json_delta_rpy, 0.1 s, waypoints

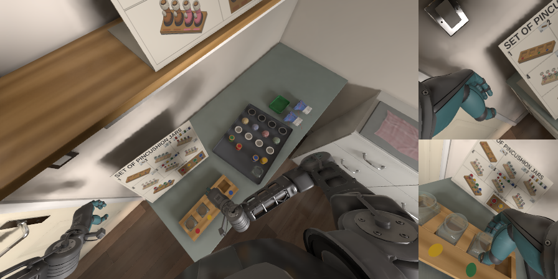R 187 -35 76, 0 0 -100, 90 43 0, 48, tips 14 13 124, 24 76 125, 6 77 125, -10 43 56. L 296 429 209, 0 2 -100, -96 -28 -1, 29, tips 15 -25 124, 24 -69 125, 6 -69 126, -10 -40 66. Base. Head -19 69. Camera 213 -18 871, 34 -12 -93, -33 -94 0

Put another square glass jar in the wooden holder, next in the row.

{"right": {"position": {"x": 0.0, "y": 0.0, "z": 2.0}, "rotation": {"roll": 0.1, "pitch": 0.0, "yaw": 0.9}, "grip": 0.58, "thumb": {"thumb_x": 0.0, "thumb_y": -1.0, "thumb_z": 0.0}, "index": {"index_x": 0.0, "index_y": 3.0, "index_z": 0.0}, "middle": {"middle_x": 0.0, "middle_y": 3.0, "middle_z": 0.0}, "ring": {"ring_x": 0.0, "ring_y": -2.0, "ring_z": 4.0}}, "left": {"position": {"x": -0.1, "y": 0.2, "z": 0.5}, "grip": 0.31, "thumb": {"thumb_x": -0.1, "thumb_y": 0.3, "thumb_z": 0.0}, "index": {"index_x": -0.2, "index_y": -0.5, "index_z": 0.6}, "middle": {"middle_x": 0.0, "middle_y": -0.2, "middle_z": 0.1}, "ring": {"ring_x": 0.0, "ring_y": 0.0, "ring_z": 0.1}}, "base": {"forward": 0.1, "left": -0.2, "turn_left": -0.1}, "head": {"pan": 0.9, "tilt": -0.2}}
